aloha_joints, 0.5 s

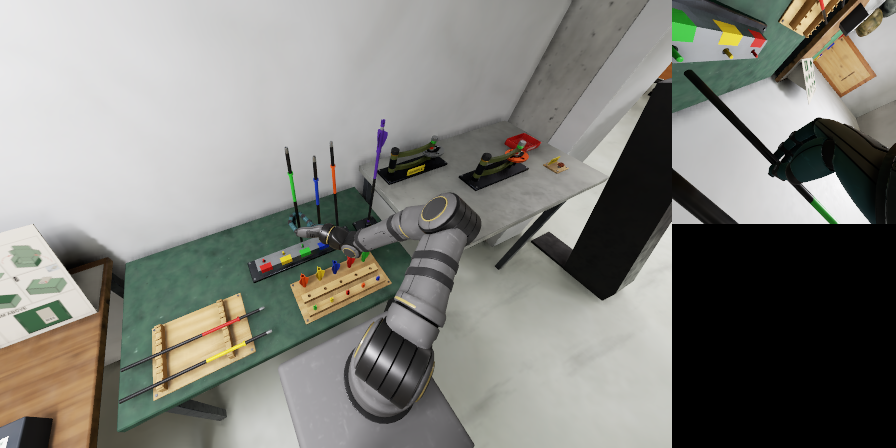R joints 60 66 42 113 -80 -52 -92, 567 -3 208, 100 1 2, -1 100 -2, 5, tips 12 31 105, 18 48 105, 4 48 104. Torso joints 587. Base. Camera 10 125 824, 59 -28 -76, -43 -90 0
[1.048, 1.153, 0.732, 1.976, -1.397, -0.908, -1.599, 0.06, 0.012, 0.031, 0.105, 0.018, 0.048, 0.105, 0.004, 0.048, 0.104, 0.587, 0.000, 0.000, 0.000]

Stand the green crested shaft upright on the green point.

[1.042, 1.162, 0.718, 1.969, -1.406, -0.902, -1.587, 0.00, 0.013, 0.047, 0.099, 0.017, 0.042, 0.102, 0.004, 0.042, 0.102, 0.587, 0.000, 0.000, 0.000]
